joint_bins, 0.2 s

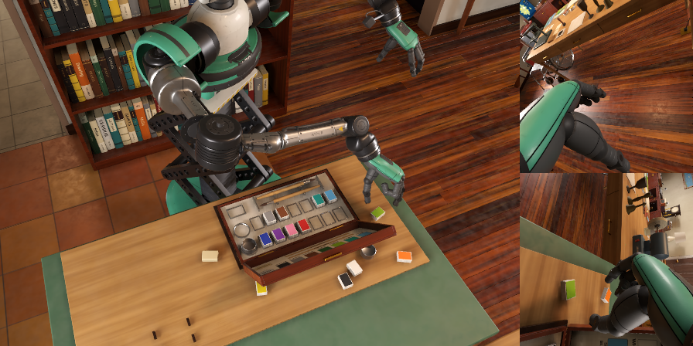R joints 102 31 -103 91 50 -63 36, 628 -99 94, 22 -41 -89, 87 49 -1, 36, tips 15 12 124, 15 82 125, 6 43 74, -10 40 66, -22 39 59. L joints 86 94 -75 128 70 -62 40, 449 343 148, 1 0 -100, -100 -1 -1, 96, tips 15 12 123, 21 -106 124, 4 -106 125, -13 -107 122, -28 -104 102. Torso joints 242. Base. Camera 761 -832 1075, -35 50 -79, 82 58 0

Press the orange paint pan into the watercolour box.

123 119 130 89 140 147 101 95 128 128 128 128 128 128 128 128 128 128 128 128 128 128 128 127 128 127 128 128 129 128 255 128 128 128 128 128 128 128 128 128 128 128 128 128 128 128 129 128 128 128
